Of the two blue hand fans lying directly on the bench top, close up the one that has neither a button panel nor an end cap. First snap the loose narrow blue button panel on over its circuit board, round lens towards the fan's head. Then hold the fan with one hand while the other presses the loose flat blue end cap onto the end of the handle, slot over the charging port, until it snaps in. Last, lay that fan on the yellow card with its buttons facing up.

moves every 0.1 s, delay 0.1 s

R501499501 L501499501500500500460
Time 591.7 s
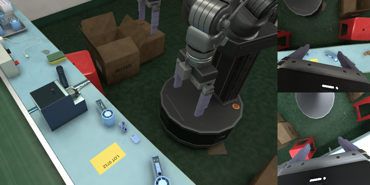C548 R508620451500600500538500408110e552522517 L536624354500600500538500408110e596530407

L498500502500499500460
L495502504500496500460
L489506507499492501500
L483510510499488501460
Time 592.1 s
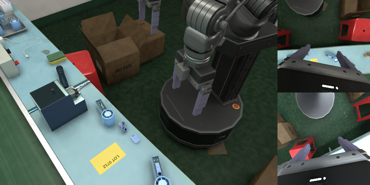C548 R508620451500600500538500408110e552522517 L534625355500600500542500409100e595530407

L478513513499485501460
L474514514499483502462
L474515514499482502500
L474516514499482502500
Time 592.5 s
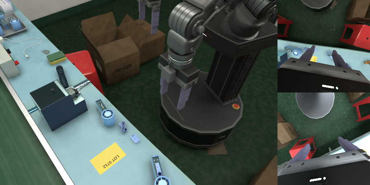C548 R508620451500600500538500408110e552522517 L523632360498600499562500422064e589532407

L473516515499482502500
L473515515499482502500
L473515514499482502500
L474515514499482502500
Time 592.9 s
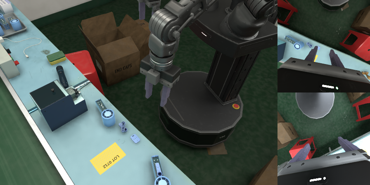C548 R508620451500600500538500408110e552522517 L511639366497600497582501442048e581536409

L474515514499482502500
L473516515500481503500
L473516515500482503500
L474515514499482503500
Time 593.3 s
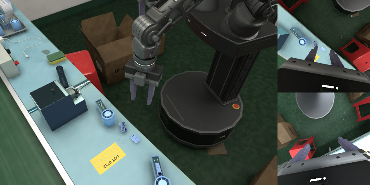C548 R508620451500600500538500408110e552522517 L499647372495600495595503467048e571541412

L474515514499482503500
L473516515500482503500
L473516514500482503500
L473515514500482503500
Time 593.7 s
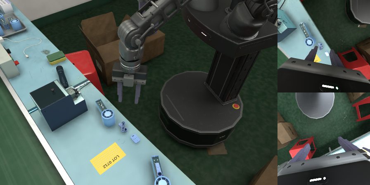C548 R508620451500600500538500408110e552522517 L487654378493600493600507495048e562548416

L474515514500482503500
L474516514500482503500
L474516514500482503500
L474516514500482503500
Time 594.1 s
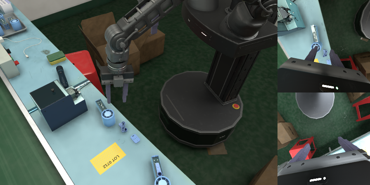C548 R508620451500600500538500408110e552522517 L475662384492599491597510523048e553558421

L475514513500483503500
L476513513501484504500
L482511510501488503500
L489507506500492502500
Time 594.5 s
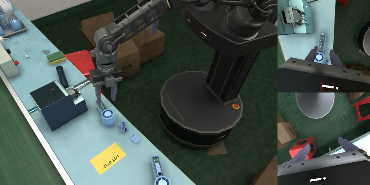C548 R508620451500600500538500408110e552522517 L464668389490599490588513546048e546571425

L494503503
L498500502500499501500
hold
hold
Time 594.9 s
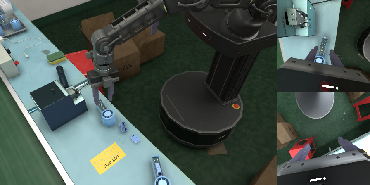C548 R508620451500600500538500408110e552522517 L462670390489599490585514551048e545576426

hold
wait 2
L502498501
hold
hold
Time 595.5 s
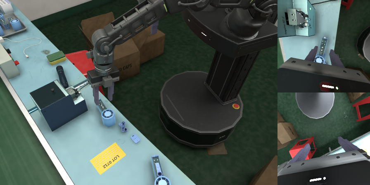C548 R508620451500600500538500408110e552522517 L462670390489599490585515551048e545575426

hold
L500503500
L499508499500499500500
L499516498
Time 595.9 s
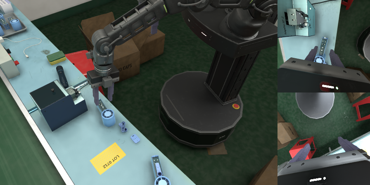C548 R508620451500600500538500408110e552522517 L462671390489599490585514551048e545576426

L498521497499500501500
L498522498
L498518499
L499513499
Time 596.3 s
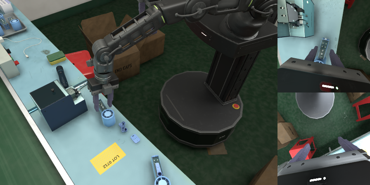C548 R508620451500600500538500408110e552522517 L461680389489599489585515551048e544584425

L500507499
hold
hold
hold
L501499501
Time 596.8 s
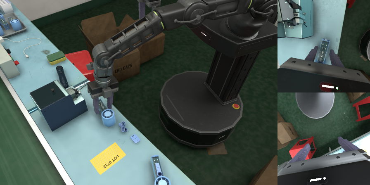C548 R508620451500600500538500408110e552522517 L460683388489599489585515551048e544590425

L501499501500500500460
L501499501500500500460
L501499500500500500460
hold
L502499501
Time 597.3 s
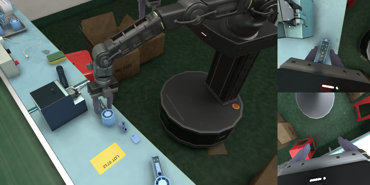C548 R508620451500600500538500408110e552522517 L460683388489599489585515551048e544591425

L502499501500500500461
hold
hold
hold
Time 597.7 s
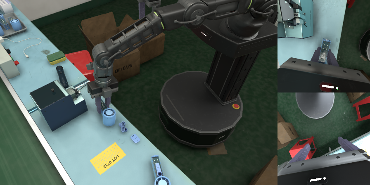C548 R508620451500600500538500408110e552522517 L460683388489599489585515551026e544591425

hold
L501497501
L502495500500502500500
L503493499500506499500
L504492498499510499500
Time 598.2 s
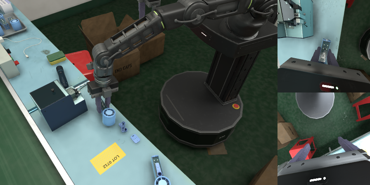C548 R508620451500600500538500408110e552522517 L461682388489599490586515549026e544590425

L506495498499514498500
L507496498499517497500
L507497496499517497500
L507496496500517497500
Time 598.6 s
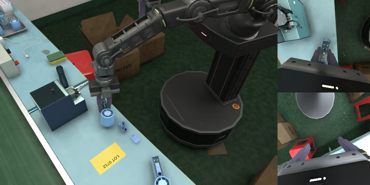C548 R508620451500600500538500408110e552522517 L463680387490599491595512528026e544587423

L508497497500517497500
L507497497499517497500
L507498497499517497500
L507499497500517498500
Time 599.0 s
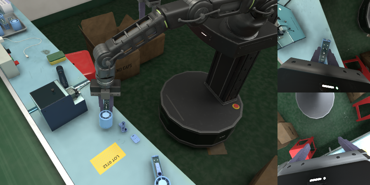C548 R508620451500600500538500408110e552522517 L465679385492599492600508502026e545586421

L507500497500517498500
L507501497500517498500
L507501497500517497500
L506501497500517498500
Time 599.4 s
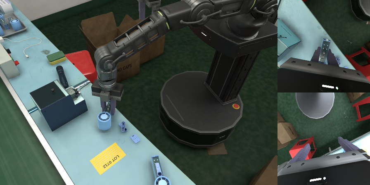C548 R508620451500600500538500408110e552522517 L468680383494600494597504476026e546586419

L506502497500517498500
L507501497500517498500
L506503498500514498500
L504503498500510499500
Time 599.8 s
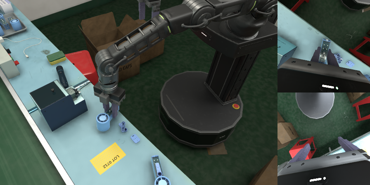C548 R508620451500600500538500408110e552522517 L470681381496600496588501452026e547588417

L503504499
L502502501
L501501501
hold
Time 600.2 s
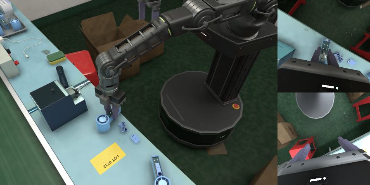C548 R508620451500600500538500408110e552522517 L471683381497600496585501447026e547589417

R500500501 L501500501
hold
hold
L501500501500501500511
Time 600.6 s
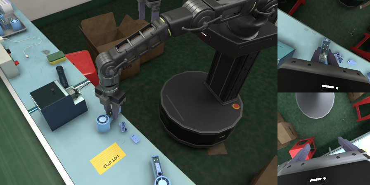C548 R508620451500600500538500408110e552522517 L471683381497600496585501447026e547590417

hold
hold
hold
hold
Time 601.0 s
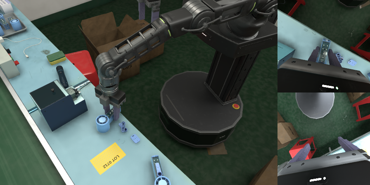C548 R508620451500600500538500408110e552522517 L471683381497600497584501446037e547591417

R501499501
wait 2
L501496501499500500497
L501492501
L501485501500499501500
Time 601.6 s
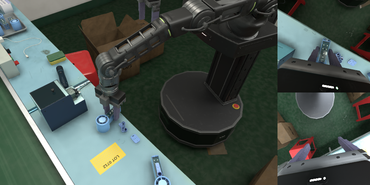C548 R508620451500600500538500408110e552522517 L471683381497600496584500446037e547590417

L501479501
L502475500501496500500
L504475499501492499500
L508480494501489499500
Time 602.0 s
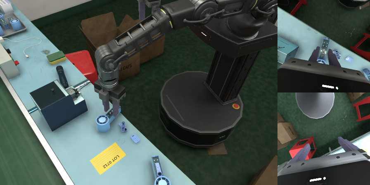C548 R508620451500600500538500408110e552522517 L471675381496600496586501449034e548582417

L512487490501486499500
L516495485501484500500
L518499482501484500500
L519504482502484499500
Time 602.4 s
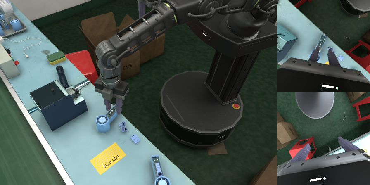C548 R508620451500600500538500408110e552522517 L475669376498600497594501467034e550577414

L517507484502484499500
L513510488501485499500
L509512493500487499500
L504510498500491500500
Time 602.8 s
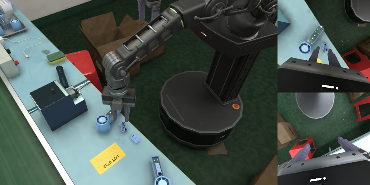C548 R508620451500600500538500408110e552522517 L482672369500600499600500491034e552577410

L501507500500495500500
hold
hold
hold
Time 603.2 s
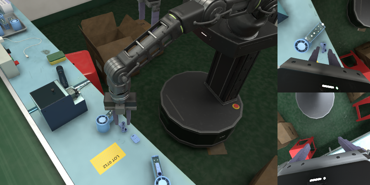C548 R508620451500600500538500408110e552522517 L483676368500600500600500500034e551580410

hold
L501499501
hold
L501501501
L501505501
L501511501
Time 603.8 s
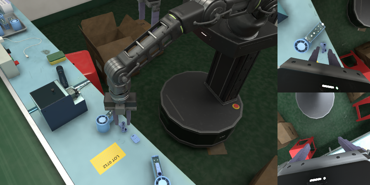C548 R508620451500600500538500408110e552522517 L483677368500600500600500500034e551580410

L501515500
L501514501501499500500
L500508501
L501504501
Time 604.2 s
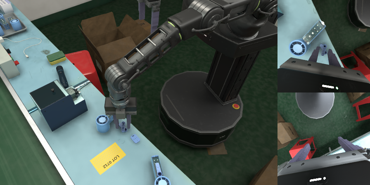C548 R508620451500600500538500408110e552522517 L483683368500600501600500501034e551586410

hold
hold
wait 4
L501499502
hold
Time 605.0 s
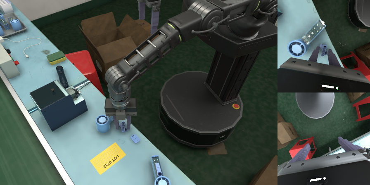C548 R508620451500600500538500408110e552522517 L483684368500600501600500501034e551587409

hold
hold
L501498501499500500466
hold
hold
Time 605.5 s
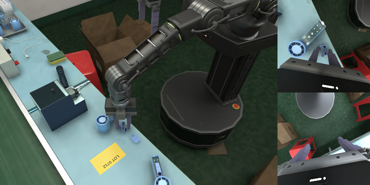C548 R508620451500600500538500408110e552522517 L483684368500600500600500501034e551587410

L501499500
hold
L501499501
hold
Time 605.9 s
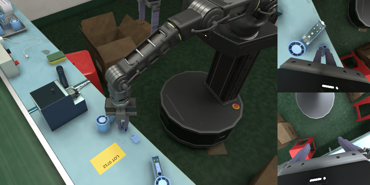C548 R508620451500600500538500408110e552522517 L483684368500600500600500501016e551586410

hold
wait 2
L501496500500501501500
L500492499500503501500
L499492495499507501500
